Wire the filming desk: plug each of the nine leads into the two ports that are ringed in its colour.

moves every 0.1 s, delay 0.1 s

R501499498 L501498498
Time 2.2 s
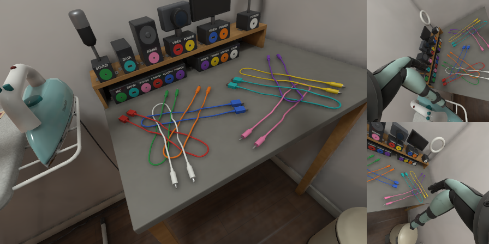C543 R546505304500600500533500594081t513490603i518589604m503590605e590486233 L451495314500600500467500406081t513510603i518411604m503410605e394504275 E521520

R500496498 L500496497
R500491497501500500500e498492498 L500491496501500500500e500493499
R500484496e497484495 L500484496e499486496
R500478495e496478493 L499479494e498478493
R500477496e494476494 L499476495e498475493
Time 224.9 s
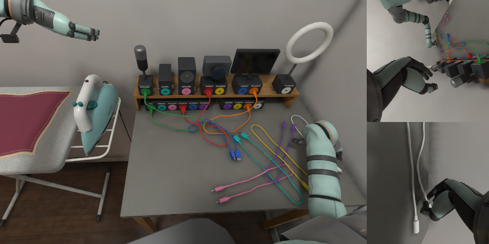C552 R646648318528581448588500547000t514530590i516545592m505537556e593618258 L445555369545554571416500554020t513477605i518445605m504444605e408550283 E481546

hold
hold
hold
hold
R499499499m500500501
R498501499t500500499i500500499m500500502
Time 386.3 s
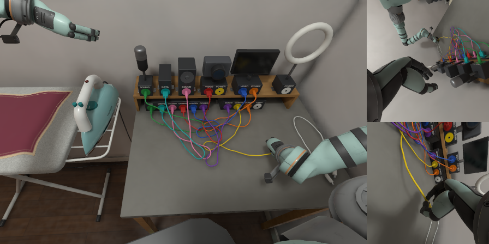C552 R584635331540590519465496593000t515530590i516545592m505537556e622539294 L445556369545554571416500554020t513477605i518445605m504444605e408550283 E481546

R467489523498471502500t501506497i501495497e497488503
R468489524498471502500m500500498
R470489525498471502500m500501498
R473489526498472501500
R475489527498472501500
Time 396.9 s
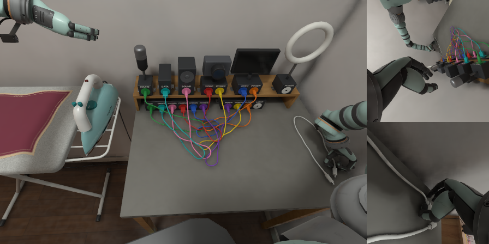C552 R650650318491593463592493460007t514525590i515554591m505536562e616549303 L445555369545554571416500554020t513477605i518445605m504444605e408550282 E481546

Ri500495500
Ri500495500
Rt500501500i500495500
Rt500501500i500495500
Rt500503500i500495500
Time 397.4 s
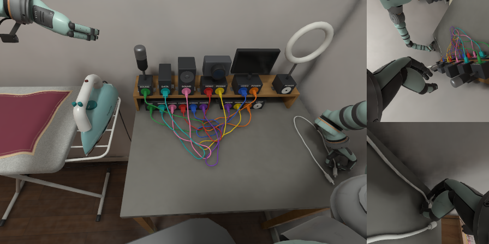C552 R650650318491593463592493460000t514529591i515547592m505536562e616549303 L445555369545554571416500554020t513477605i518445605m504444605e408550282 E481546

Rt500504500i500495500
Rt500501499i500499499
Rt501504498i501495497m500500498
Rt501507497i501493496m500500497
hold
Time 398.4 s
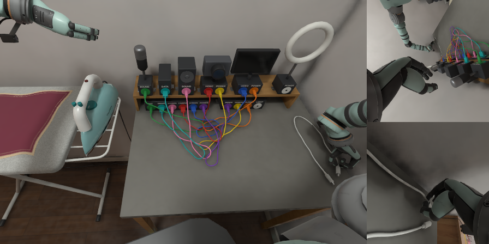C552 R650643317491593464592493460000t515530590i516544592m505537557e618543301 L445555369545554571416500554020t513477605i518445605m504444605e408550282 E481546

R499484498m500500497e506493493
R500490499
hold
hold
Rm500501499
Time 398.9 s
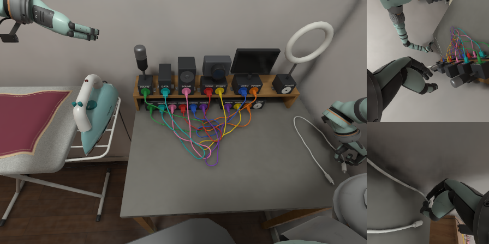C552 R650639317491593463592493460000t515530590i516544592m505537554e619540298 L445555369545554571416500554020t513477605i518445605m504444605e408550282 E481546

R498498499
R492496499500503500500
R483493500500508500500
R471490501500514501500
R462488502500519501500
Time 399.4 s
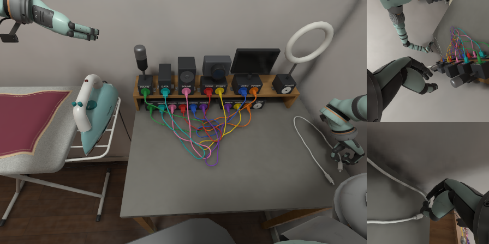C552 R642637318487593465586493450000t515530590i516544592m505538553e619539299 L445555369545554571416500554020t513477605i518445605m504444605e408550282 E481546

R462489504500524501500
R468493507500526501500
R475497509500527502500
R480499510501528502500
R482500511501529501500
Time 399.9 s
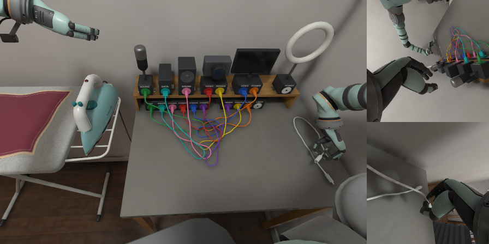C552 R626635323470592476553495415000t515530590i516544592m505538553e617542302 L445555369545554571416500554020t513477605i518445605m504444605e408550282 E481546

R482500511501529501500
R481499510501528502500
R481499510501528502500
R482500510501528501500
R482500510501528501500
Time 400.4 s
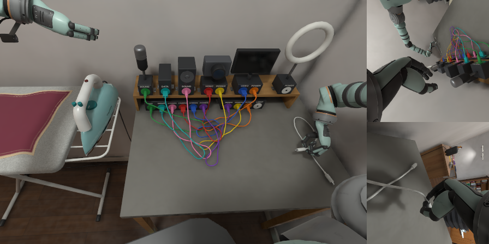C552 R616636330461592497502497400000t515530590i516544592m505538553e616546303 L445555369545554571416500554020t513477605i518445605m504444605e408550282 E481546

R481500510501528501500
R482500511501528501500
R483500514501528501500
R484501517501528501500
R487503520502528501500e499503502
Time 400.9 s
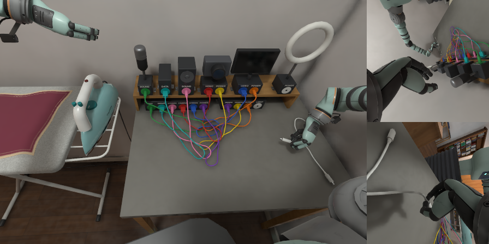C552 R606637341464591520446498416000t515530590i516544592m505538553e618548301 L445555369545554571416500554020t513477605i518445605m504444605e408550282 E481546

R489503524502528501500e498504502
R489503527502528500500
R489504527502528499500
R489504526502528499500
R490504527502528500500
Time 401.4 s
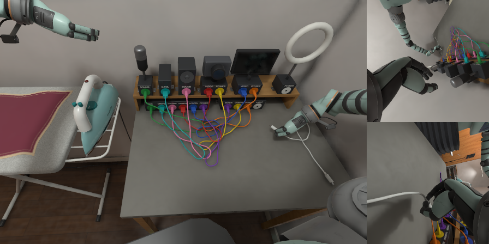C552 R600641357481591537410499456000t515530590i516544592m505538553e618550301 L445556369545554571416500554020t513477605i518445605m504444605e408550282 E481546

R490504527502528500500
R489503527502527499500
R490503525502523499500
R492503523502518500500
R495503520502510500500
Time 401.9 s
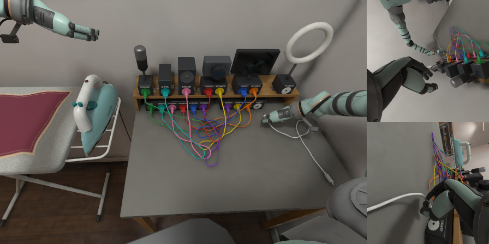C552 R597644371498590544400499496000t515530590i516544592m505538553e617552303 L445556369545554571416500554020t513477605i518445605m504444605e408550282 E481546

R496503517501504499500
R497503516
R497502514
R498501510
R499500505
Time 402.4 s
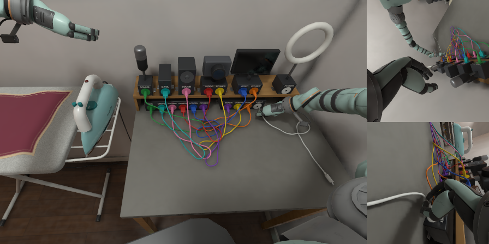C552 R595646379499590544400500498000t515530590i516544592m505538553e611558307 L445556369545554571416500554020t513477605i518445605m504444605e408550282 E481546

R500499502
R499498499
hold
hold
R499498501501500500500
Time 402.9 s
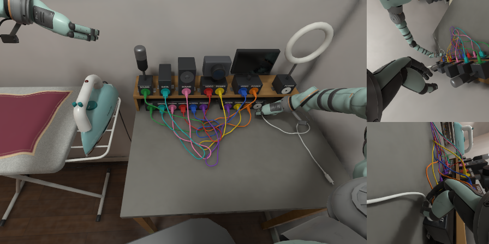C552 R596646379499590544400500498000t515530590i516544592m505538553e611558308 L445556369545554571416500554020t513477605i518445605m504444605e408550282 E481546

R498499502
R497499503501499500500
R497499504
R498498505
R499498504
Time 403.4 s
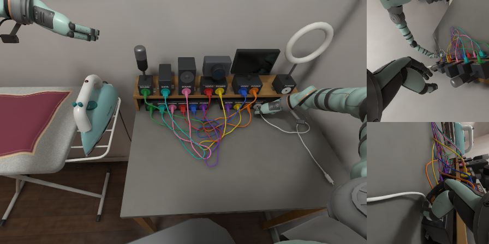C552 R595646382499589545400500497000t515530590i516544592m505538553e609561310 L445556369545554571416500554020t513477605i518445605m504444605e408550282 E481546

R500498503
R499498502
R499498502
hold
hold
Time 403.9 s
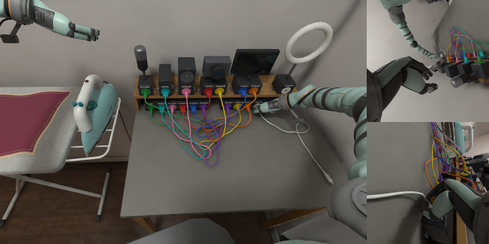C552 R595647383499589545400500497000t515530590i516544592m505538553e607562311 L445555369545553571416500554020t513477605i518445605m504444605e408550283 E481546

hold
R499498501
R499498503
R499497506
R499497508
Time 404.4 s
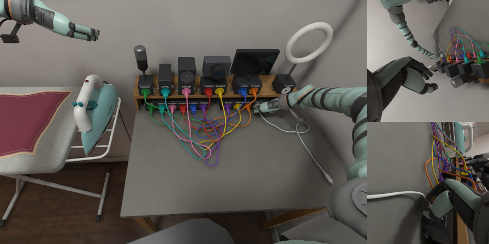C552 R595647384499589545400500497000t515530590i516544591m505538553e606563312 L445555369545553571416500554020t513477605i518445605m504444605e408550283 E481546

R499498509
R499499507
hold
hold
R500498506
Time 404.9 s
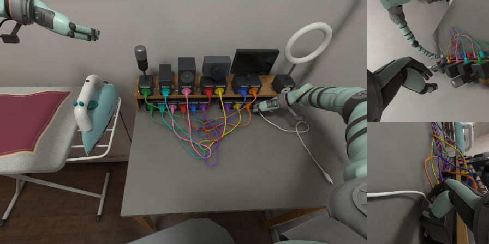C551 R595647386499589545400500497000t516530590i516544591m505538553e605565313 L445555369545553571416500554020t513477605i518445605m504444605e408550284 E481546

hold
hold
R500497504
R500497501
R499498498
R499498496
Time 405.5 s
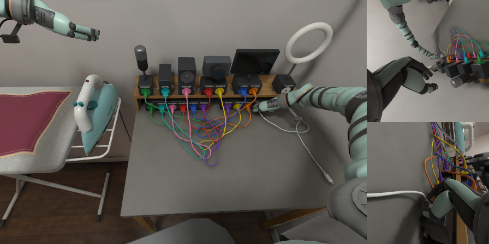C552 R595647385499589545400500497000t515530590i516544591m505538553e606563312 L445556369545554571416500554020t513477605i518445605m504444605e408550283 E481546

hold
hold
hold
R499497498t500503498i500499498m500500502
Rt500498500i499506499m500498504
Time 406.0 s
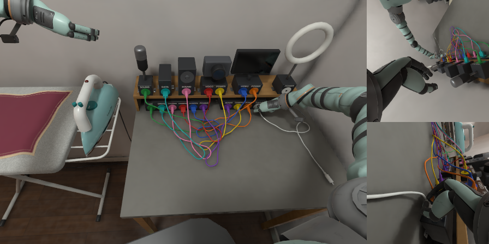C552 R594647384499589545400500497000t514530590i516544592m505537553e607562311 L445556369545554571416500554020t513477605i518445605m504444605e408550282 E481546

Rt500494501i499510500m500499508
Rt500494501i499510501
Ri499507500
Rt500498500i500503500m500501502
hold
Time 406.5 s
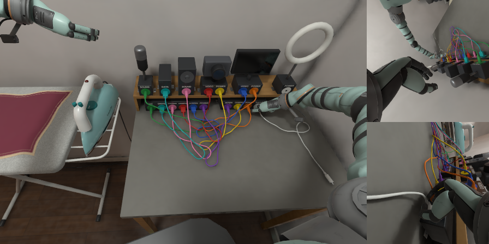C552 R594646384499589545400500497010t514524591i515556592m505537562e607562311 L445556369545554571416500554020t513477605i518445605m504444605e408550282 E481546

R500497498m500500501
R500494497
R501490495500502500500
R505487491500508500500
R509485487501514500500
R513486485501521501500e520476482
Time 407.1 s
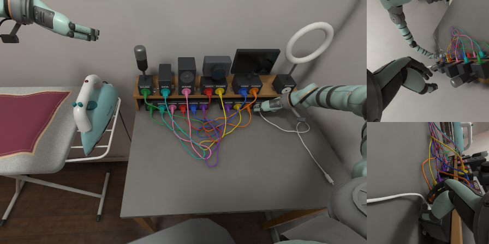C552 R597643381503589545400500505011t514523591i515556592m505537562e613555306 L445556369545554571416500554020t513477605i518445605m504444605e408550282 E481546

R517487484501526501500
R518488483501527501500
R517489482501527501500
R513493484501522500500
R509496486501516500500
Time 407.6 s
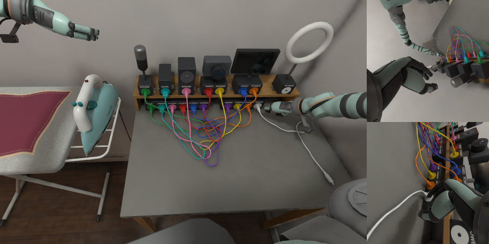C552 R606637373523588541414498551011t514523591i515556592m505537562e623545293 L445555369545554571416500554020t513477605i518445605m504444605e408550282 E481546

R507497487500514500500
R506497486500514500500
R507497483501516500500e516522466
R510496480501518500500e515527463
R513496479501520499500e511522468
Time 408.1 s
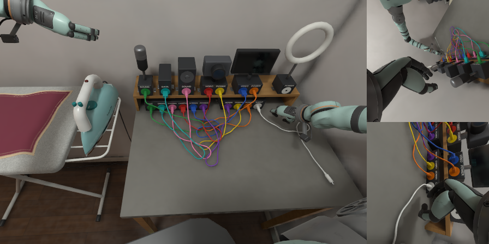C552 R610637365533589532432499574011t514523591i515556592m505537562e631553277 L445556369545554571416500554020t513477605i518445605m504444605e408550282 E481546

R513496477502523499500e508523469
R514496474502526499500e506524469
R516495472502528499500e504521471
R515496472502529499500
R515496472501529499500
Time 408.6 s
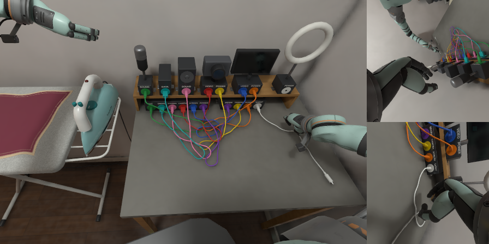C552 R619635351545588515473497596011t514523591i515556592m505537562e634564261 L445555369545554571416500554020t513477605i518445605m504444605e408550283 E481546

R515497472501528498500
R514498472501528498500
R514497473501529499500
R515497473501528499500
R515497472500528499500e493520491
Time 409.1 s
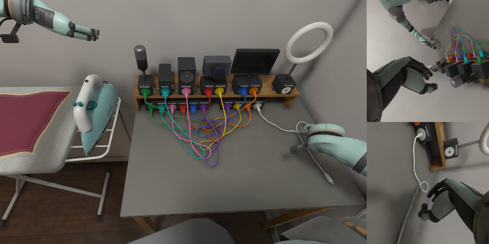C552 R628634335548587491527495596011t514523591i515556592m505537562e632576252 L445555369545554571416500554020t513477605i518445605m504444605e408550283 E481546

R514497472500528499500e491521493
R515498473501528499500e489524493
R514500474501528499500e487527494
R513504474500528499500e484529496
R510512478500526499500
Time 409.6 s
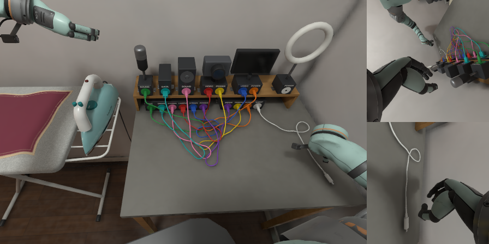C552 R636634319538587469572493569011t514523591i515556592m505537562e626588246 L445555369545554571416500554020t513477605i518445605m504444605e408550283 E481546

R506518483500523499500
R503518489500516499500
R501513494500510500500
R500506497500505500500
hold
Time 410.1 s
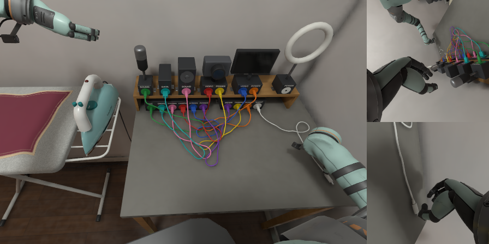C552 R639642312527587458590493543011t514523591i515556592m505537562e619598247 L445556369545554571416500554020t513477605i518445605m504444605e408550283 E481546

hold
hold
R499503499500501500500
R499508499500502500500
R499513499500502500500
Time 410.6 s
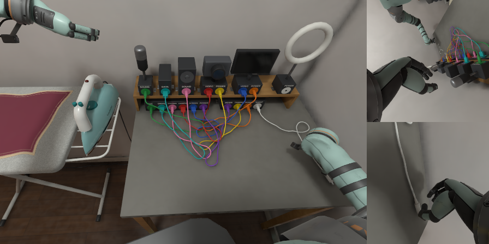C552 R639645312526587457591493541011t514523591i515556592m505537562e618599247 L445556369545554571416500554020t513477605i518445605m504444605e408550283 E481546

R499515499e500501505
R499512499e501500505
R499507499e500500503
R499502499
hold
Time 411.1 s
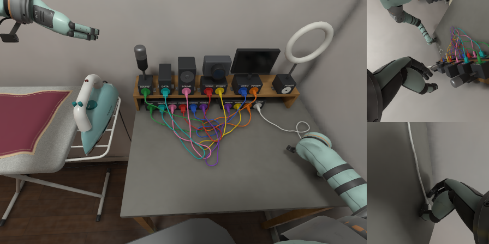C552 R639650313526587457591493540010t513524590i515556592m505537562e618599249 L445555369545553571416500554020t513477605i518445605m504444605e408550283 E481546

hold
Rt502499501
Rt502502501i500497500
Rt502504501i500495500
Ri500495500
Ri500495500
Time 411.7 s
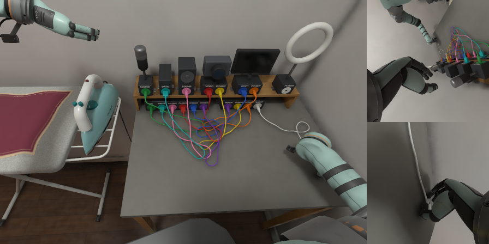C552 R639650313526587457591493540005t513526590i515552592m506537562e618599249 L445555369545553571416500554020t513477605i518445605m504444605e408550283 E481546

Ri500495500
Rt501502500i501495500
Ri501495500
Rt501503500i501495500
Ri501495500
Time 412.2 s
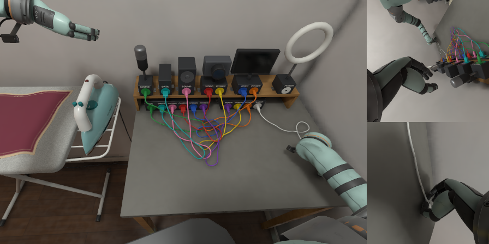C552 R639650313526587457591492540000t514529590i516546592m506537562e618599249 L445555369545553571416500554020t513477605i518445605m504444605e408550283 E481546

Rt501499500i500499500
Rt500502499i500497499m500500499
Rt501505498i501495497m500500497
Rt501506498i501494497
R500498498m500500497
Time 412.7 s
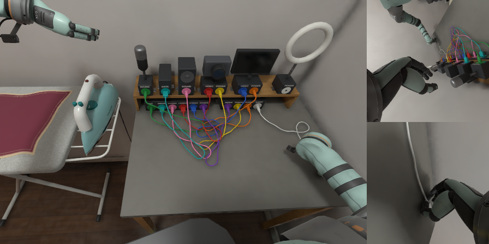C552 R639650313526587457591492540000t514530590i516545591m506537560e618599249 L445555369545553571416500554020t513477605i518445605m504444605e408550283 E481546

R500493499m500500497
R500483499t501504498i501496498
R499476498t500503499i500497499m500500497
R499477498t500502499
R499483499t500503499
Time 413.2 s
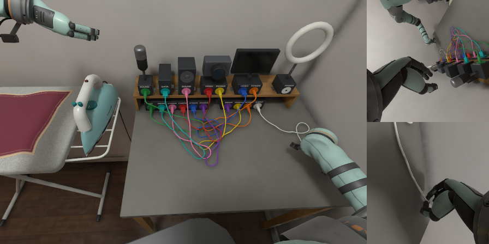C552 R639641312526587457591493540000t514530590i516545592m506537556e618599247 L445555369545553571416500554020t513477605i518445605m504444605e408550283 E481546

R500490499
Rt501503499m500500501
hold
hold
R497495504500497500500
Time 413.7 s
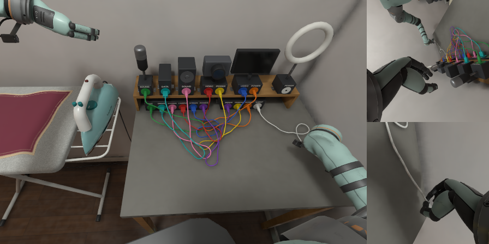C552 R639640312526587457591493541000t514530591i516545592m506537556e617599247 L445555369545554571416500554020t513477605i518445605m504444605e408550283 E481546

R495491509499491501500e509490506
R492486517499484502500e516480507
R490481523499478502500
R489478527499474503500
R488477528499473503500t501504498i501496498
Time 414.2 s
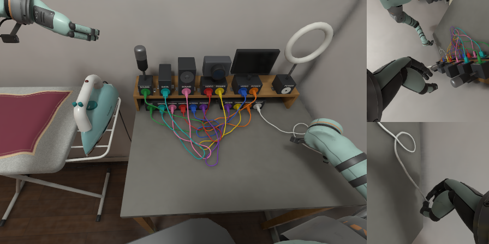C552 R635633323536587465574497568000t514530591i516545592m506537556e625589251 L445556369545554571416500554020t513477605i518445605m504444605e408550283 E481546

R488477528499472503500m500500499
R489479527498472503500t501505498i501495498
R489484525498472502500i501495497m500500498
R489490522498472501500t501506498i501494497
R490493520497472500500t501506497m500501498
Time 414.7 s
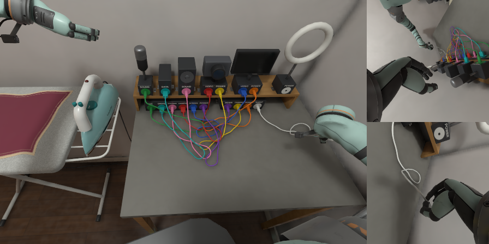C552 R629624338546587483530502595000t515530590i516544592m506537555e632575255 L445556369545554571416500554020t513477605i518445605m504444605e408550283 E481546

R491495519497472500500
R491497519497472500500
R491497519497472500500
R491496518497472500500
R491496518497472500500
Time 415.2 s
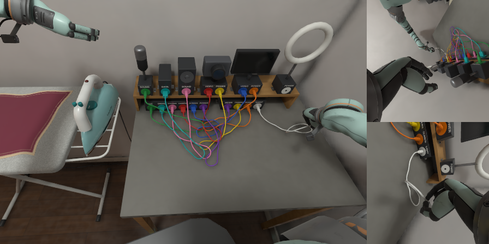C552 R624623350551586504477509597000t515530590i516544592m506538553e634565259 L445556369545554571416500554020t513477605i518445605m504444605e408550283 E481546

R491497518496472500500
R491497518496472500500
R492496518496472500500
R492496518497472500500
R493496519497472500500e494501521
